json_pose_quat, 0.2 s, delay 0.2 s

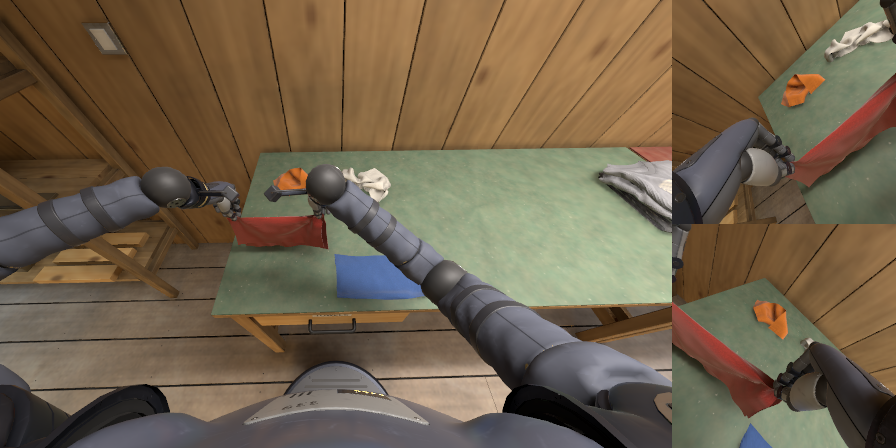R 535 50 980, 0 0 -100, 99 15 0, 0, tips 15 41 124, 21 49 125, 2 49 126, -13 47 121, -28 49 109. L 528 282 980, 0 0 -100, -100 8 0, 0, tips 15 -39 125, 22 -52 126, 3 -49 125, -13 -47 122, -28 -49 109. Base. Head 0 52. Camera 125 0 1453, 62 0 -79, 0 -100 0
{"right": {"position": [0.535, 0.050, 0.980], "rotation": [0.001, 0.651, 0.759, -0.001], "gripper": 0.000, "thumb": [0.015, 0.041, 0.124], "index": [0.021, 0.049, 0.125], "middle": [0.002, 0.049, 0.126], "ring": [-0.013, 0.047, 0.121], "little": [-0.028, 0.049, 0.109]}, "left": {"position": [0.528, 0.282, 0.980], "rotation": [0.000, -0.678, 0.735, 0.001], "gripper": 0.000, "thumb": [0.015, -0.039, 0.125], "index": [0.022, -0.052, 0.126], "middle": [0.003, -0.049, 0.125], "ring": [-0.013, -0.047, 0.122], "little": [-0.028, -0.049, 0.109]}, "base": [0.000, 0.000, 0.000], "head": [0.000, 0.907]}

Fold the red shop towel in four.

{"right": {"thumb": [0.020, 0.075, 0.106], "index": [0.019, 0.029, 0.116], "middle": [0.005, 0.040, 0.120], "little": [-0.028, 0.048, 0.109]}, "left": {"thumb": [0.020, -0.077, 0.106], "index": [0.019, -0.032, 0.116], "middle": [0.005, -0.040, 0.120]}}
